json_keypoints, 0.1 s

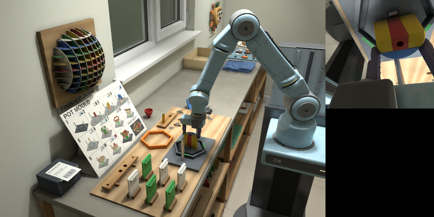R 195 -388 97, 0 0 -100, -1 -100 0, 57. Base. Camera 1232 -65 784, -80 -38 -45, -42 91 -2
{"arm": {"points": [195.3, -388.2, 217.3, 195.7, -349.5, 97.3, 195.1, -426.8, 97.3]}, "base": [0.0, 0.0, 0.000]}

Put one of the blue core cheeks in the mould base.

{"arm": {"points": [195.3, -388.3, 216.3, 195.6, -354.4, 96.4, 195.1, -421.9, 96.3]}, "base": [-0.1, 0.0, 0.000]}
